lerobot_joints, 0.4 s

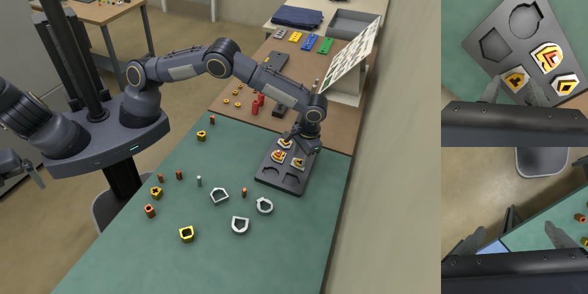R joints -11 1 -11 113 -22 67 9, 352 -272 240, 0 0 -100, 0 100 0, 110. L joints 20 58 -30 44 9 70 40, 565 531 69, 0 0 -100, -97 23 0, 49. Torso joints 535. Base. Camera 950 -57 807, -58 38 -72, 55 83 -1
{"right_j1.pos": -11.1, "right_j2.pos": 0.9, "right_j3.pos": -11.2, "right_j4.pos": 113.2, "right_j5.pos": -21.6, "right_j6.pos": 67.4, "right_j7.pos": 8.6, "right_grip.pos": 100, "left_j1.pos": 20.2, "left_j2.pos": 57.8, "left_j3.pos": -29.6, "left_j4.pos": 44.3, "left_j5.pos": 9.0, "left_j6.pos": 69.8, "left_j7.pos": 40.3, "left_grip.pos": 45, "t1.pos": 534.8, "forward.pos": 0.0, "left.pos": 0.0, "turn_left.pos": 0.0}

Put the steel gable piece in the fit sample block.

{"right_j1.pos": -11.1, "right_j2.pos": 0.9, "right_j3.pos": -11.2, "right_j4.pos": 113.2, "right_j5.pos": -21.6, "right_j6.pos": 67.4, "right_j7.pos": 8.6, "right_grip.pos": 100, "left_j1.pos": 5.8, "left_j2.pos": 48.6, "left_j3.pos": -32.1, "left_j4.pos": 68.4, "left_j5.pos": 6.9, "left_j6.pos": 58.5, "left_j7.pos": 49.7, "left_grip.pos": 64, "t1.pos": 534.8, "forward.pos": 0.1, "left.pos": -0.1, "turn_left.pos": 0.0}
